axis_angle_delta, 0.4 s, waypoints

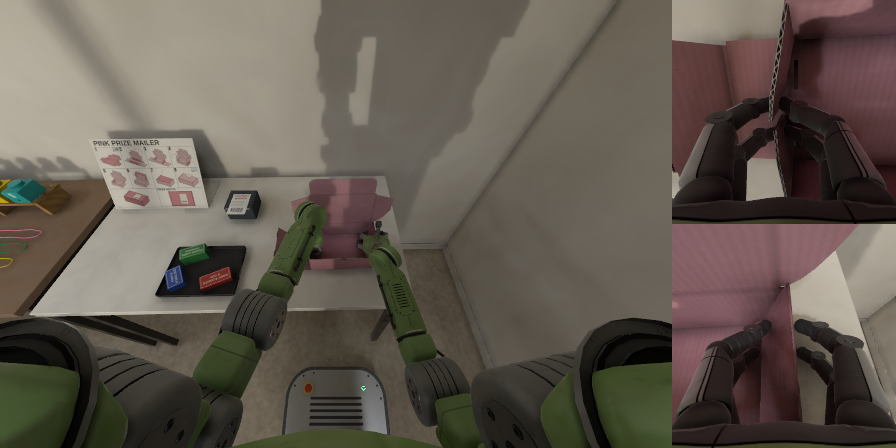R 613 -143 41, 77 -1 -64, 0 -100 0, 24, tips 18 -21 148, 18 20 147, -18 22 146, -18 -40 146. L 566 105 28, 17 13 -98, -1 -99 -13, 0, tips 18 0 143, 18 -14 143, -18 -7 141, -18 7 141. Base. Head 0 52. Camera 105 0 774, 62 0 -79, 0 -100 0

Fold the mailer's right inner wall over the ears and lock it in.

right position: 0.4 -0.7 0.3; rotation: 0.19 -0.02 0.98 2.0; gripper: 0.4; thumb: 0.0 0.5 -0.2; index: 0.0 -0.8 0.0; middle: 0.0 0.0 0.0; ring: 0.0 0.3 0.0
left position: -0.4 0.3 -1.1; rotation: 0.17 0.98 0.09 0.7; thumb: -0.1 -0.5 -0.3; index: 0.0 1.2 -0.4; middle: 0.0 1.0 -0.5; ring: 0.0 -0.9 -0.4
base: 0.0 0.0 0.0
